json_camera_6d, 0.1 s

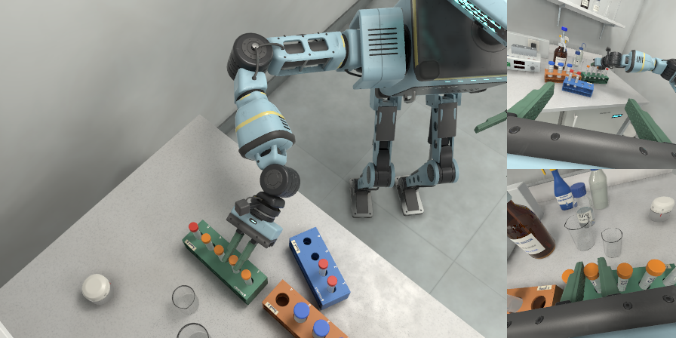R -45 204 1075, -50 86 15, -80 -52 32, 21. L 521 -40 1034, -92 40 -6, -39 -83 40, 110. Camera 1175, -4 -47 -88
{"right": {"position": [-0.045, 0.204, 1.075], "rotation": [-0.347, -0.042, -0.937, -0.795, -0.516, 0.318], "gripper": 0.021}, "left": {"position": [0.521, -0.040, 1.034], "rotation": [-0.109, -0.386, -0.916, -0.388, -0.832, 0.397], "gripper": 0.110}}

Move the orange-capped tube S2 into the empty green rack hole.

{"right": {"position": [-0.044, 0.211, 1.089], "rotation": [-0.348, -0.042, -0.937, -0.796, -0.515, 0.318], "gripper": 0.016}, "left": {"position": [0.521, -0.040, 1.034], "rotation": [-0.109, -0.386, -0.916, -0.388, -0.832, 0.397], "gripper": 0.110}}
